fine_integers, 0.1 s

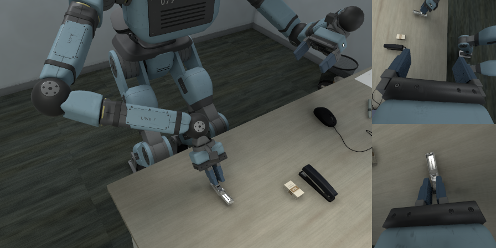R 656 -202 43, 65 4 -76, -8 -99 -12, 12. L 577 199 294, 1 -79 -61, -99 6 -9, 94. Camera 1046 -586 751, -61 42 -67, 54 84 3
65554,-20196,4269,-28671,1755,-10502,1242,57736,19923,29386,15984,-17765,8800,9400

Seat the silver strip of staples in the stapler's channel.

65599,-20210,4202,-28669,1755,-10502,951,57732,19920,29381,15982,-17764,8801,9400
